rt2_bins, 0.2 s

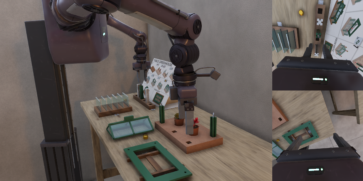R 407 -295 1082, 0 0 -100, 4 -100 0, 110. L 253 627 1005, 0 -1 -100, 92 40 0, 36. Base. Camera 308 -1023 1391, -6 96 -27, 100 4 -7

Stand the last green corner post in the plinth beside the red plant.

0 128 128 128 128 128 128 0 121 147 106 128 128 128 173 128 128 128
